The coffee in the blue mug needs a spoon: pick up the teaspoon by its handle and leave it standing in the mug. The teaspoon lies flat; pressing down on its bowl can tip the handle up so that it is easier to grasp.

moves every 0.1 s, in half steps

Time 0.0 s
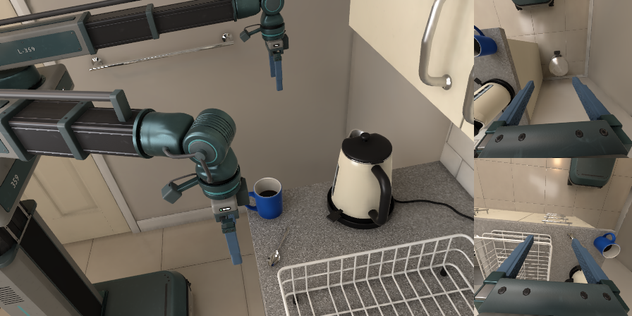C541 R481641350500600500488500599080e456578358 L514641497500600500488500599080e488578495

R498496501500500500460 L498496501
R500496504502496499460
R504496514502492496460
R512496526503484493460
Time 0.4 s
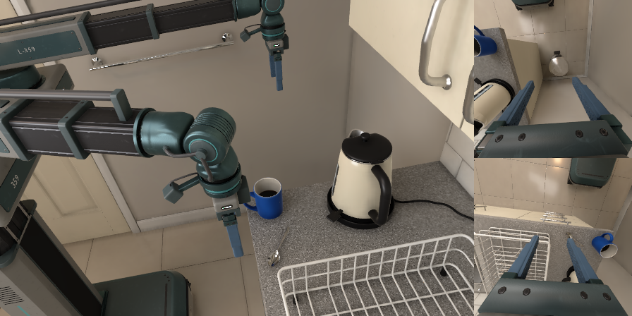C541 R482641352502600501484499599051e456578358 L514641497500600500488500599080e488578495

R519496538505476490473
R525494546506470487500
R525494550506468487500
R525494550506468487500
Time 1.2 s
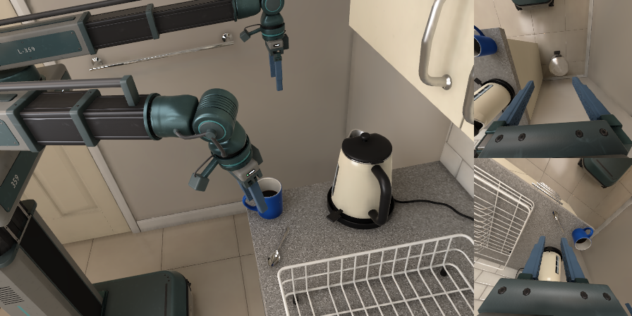C541 R494639373517598513442500582032e457578369 L514641497500600500488500599080e488578494

R525488550505470485500
R528488551504470483500
R528486551504470483500
R526486552504470483500
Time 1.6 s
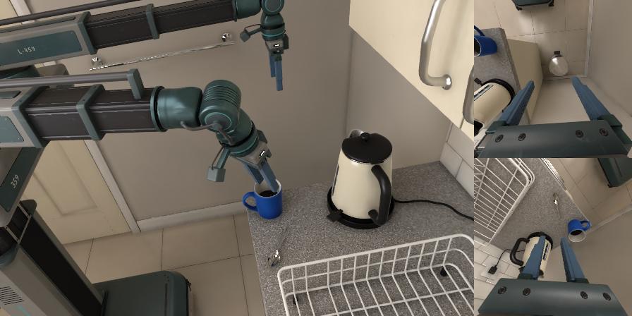C541 R500638384525595520425505566032e459578374 L514641497500600500488500599080e488578494

R526484552504470483500
R527484554503472482500
R529482553503472482500
R524484544502476485500
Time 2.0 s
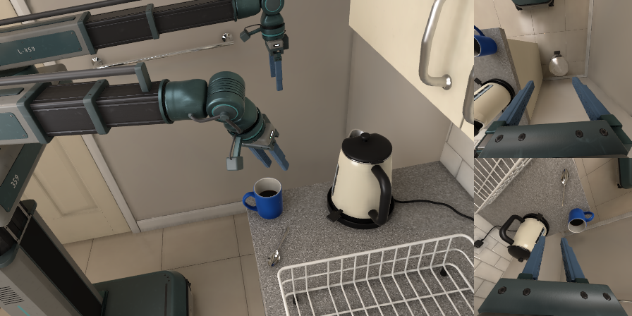C541 R506635396532591528414515549032e461578380 L514641497500600500488500599080e488578494

R515488531501484487500
R506492517500492493500
R500494507501496497500
hold
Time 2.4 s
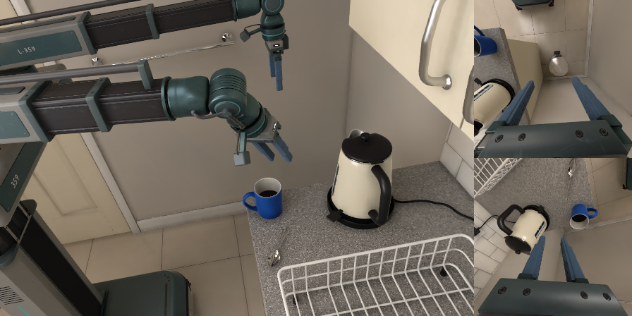C541 R508634399534589530412518544032e461578382 L514641497500600500488500599080e488578494

hold
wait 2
R497498499 L498498501
R497506499e502510499 L497506499e500510500
R497516499e503518501 L497516499e500518500
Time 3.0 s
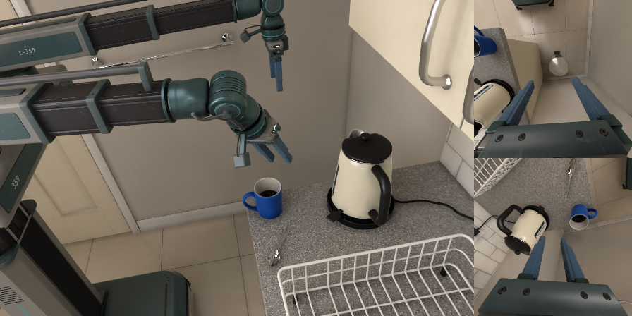C541 R508635399534589531412518544032e461579382 L514642497500600500488500599080e488579495

R500524500e503528501 L497524499e500528500
R500532500e503536501 L498532501e501536502
R498542501e504540502 L498542501e501540502
R496550500e505544504 L498550501e500544500
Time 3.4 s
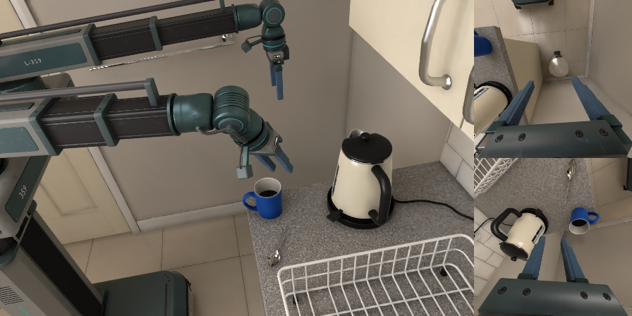C541 R508644399533589530412518544032e462586382 L514650497500600500488500599080e488586495

R497554499e506544506 L497554499e500544500
R497552499e507544503 L497554499e500544500
R498550501e504544502 L497554499e500544500
R498548501e503544501 L498552501e500544500
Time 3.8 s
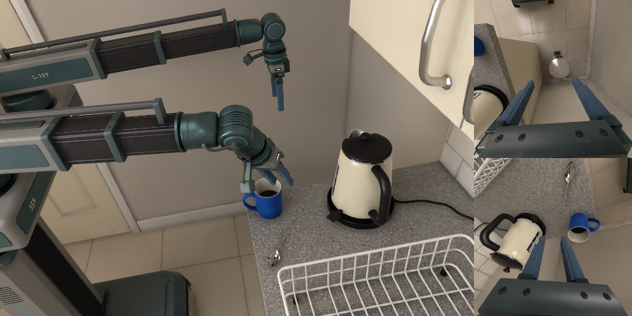C541 R508654399532590529412518544032e462596382 L514661497500600500488500599080e488596495

R498548501e503544501 L498552501e500544500
R497552499e503544501 L497556499e500544500
R497552499e503544501 L497554499e500544500
R497550499e503544501 L497554499e502544499
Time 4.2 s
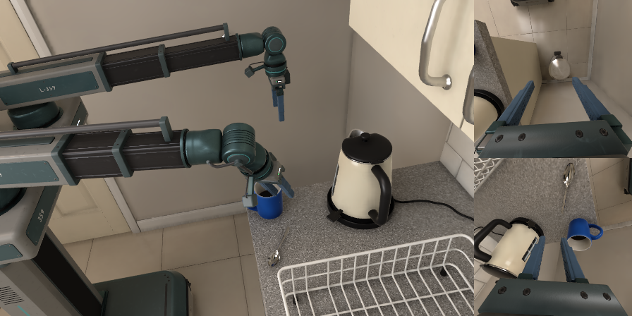C541 R508664399532590529412517544032e462606382 L514671497500600500488500599080e488606495

R497550499e503544501 L498554501e503544501
R498550501e503544501 L498554501e503544501
R498550501e503544501 L498554501e503544501
R500548500e503544501 L497552499e502544499
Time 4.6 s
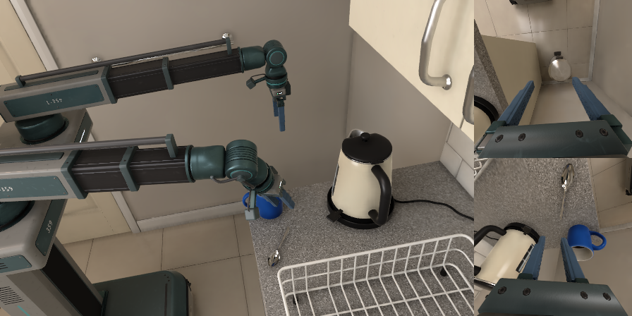C541 R508674399532590529412518544032e462616382 L514681497500600500488500599080e488616495

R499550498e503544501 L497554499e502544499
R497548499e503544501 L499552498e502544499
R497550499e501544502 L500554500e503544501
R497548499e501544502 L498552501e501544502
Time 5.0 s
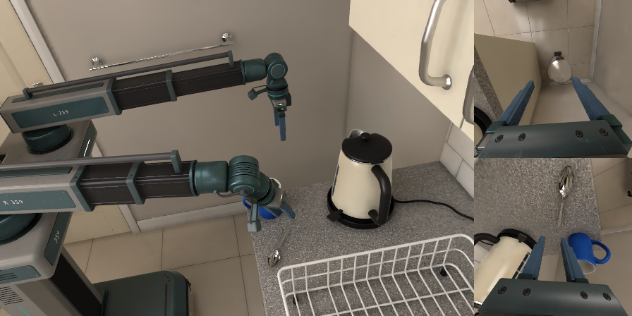C541 R508684399533590529412518544032e462626382 L514691497500600500488500599080e488626494

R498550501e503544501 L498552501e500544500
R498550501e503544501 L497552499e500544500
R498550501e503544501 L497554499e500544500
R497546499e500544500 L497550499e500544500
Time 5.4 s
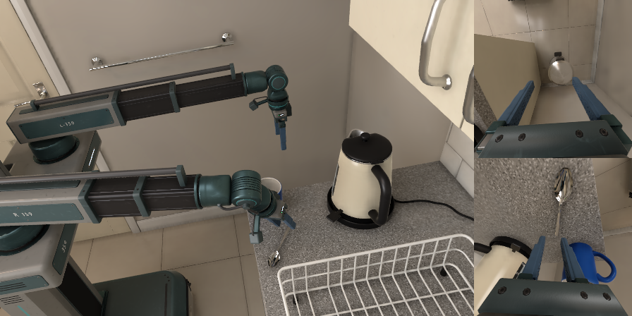C541 R508693399532590529412518544032e462636382 L514699497500600500488500599080e488636495

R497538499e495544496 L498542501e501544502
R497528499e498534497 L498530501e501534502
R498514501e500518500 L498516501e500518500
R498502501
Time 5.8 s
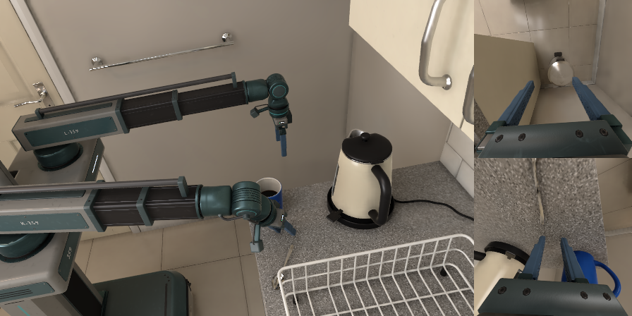C541 R508700399534589531412518544032e461644382 L514707497500600500488500599080e488644495

hold
hold
hold
R498496494497502495500
R499494487494504490500
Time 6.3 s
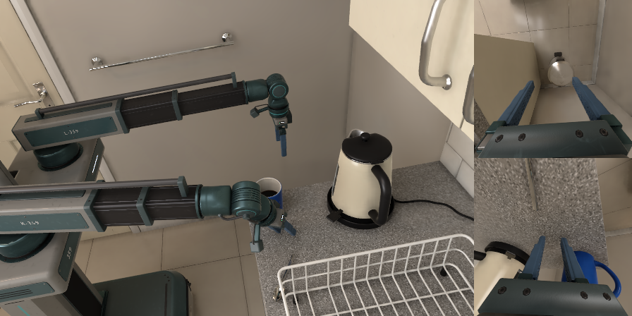C541 R508700398535589529412520544032e461644382 L514707497500600500488500599080e488644495

R499490479486506483500
R499488472479508478500
R498488471473510479500
R498488471470510483500
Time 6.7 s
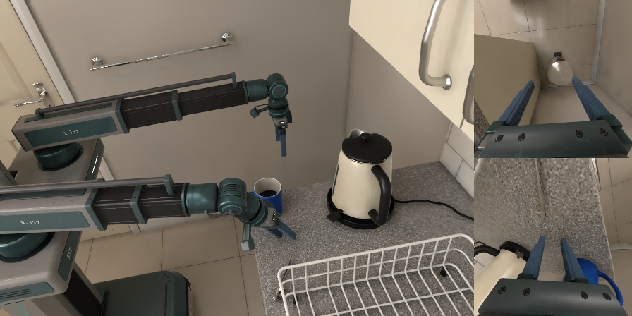C541 R508698393548586515419537545032e453644385 L514707497500600500488500599080e488644495

R499490472469510489500
R500492474468510494500
R499494477467512500500
R499494477465512505500
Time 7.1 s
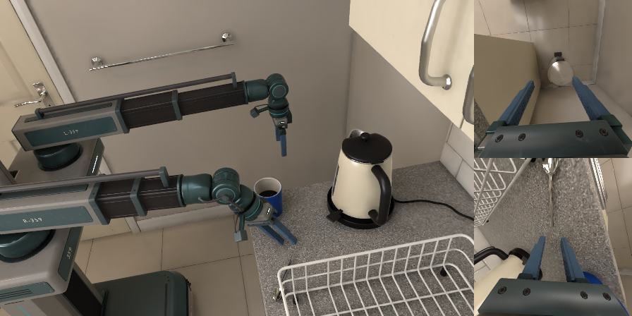C541 R508697387552585491424551540032e450644393 L514707497500600500488500599080e488644495

R499496477468512509500
R499496477468512513500
R497496481470510517500
R497496481472510520500
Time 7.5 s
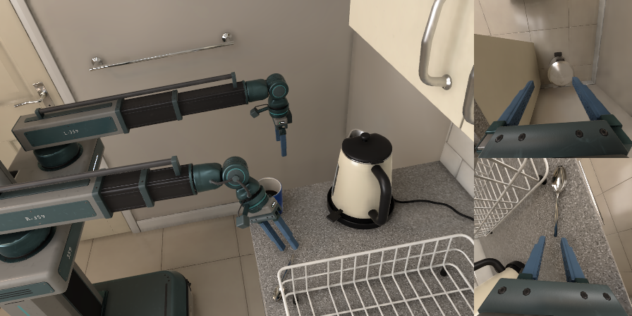C541 R509697382543584467422553534032e456644401 L514707497500600500488500599080e488644495

R498498482477510524500
R499498484481512526500
R499500484485512529500
R499500487490510533500
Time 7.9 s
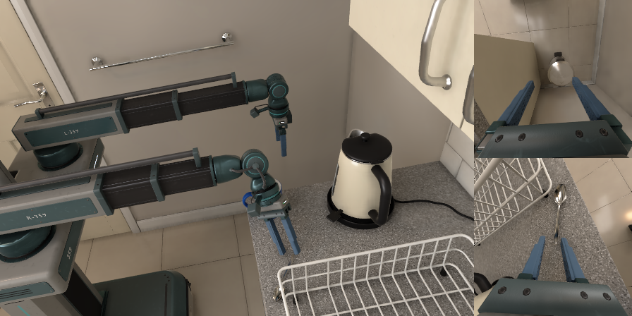C541 R509697379523584451416542533032e469644406 L514707497500600500488500599080e488644495

R498502489495510534500
R499502491499510532500
R498502494502508525500
R498500497504504517500
